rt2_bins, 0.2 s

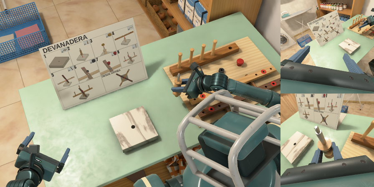R 524 -101 122, 61 52 -59, 65 -76 1, 29. L 359 439 336, 76 -44 -48, -63 -69 -36, 110. Base. Camera -190 323 1291, 53 -19 -83, -39 -92 -4

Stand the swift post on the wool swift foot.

0 117 164 126 128 128 145 255 128 128 128 128 128 128 0 128 128 128
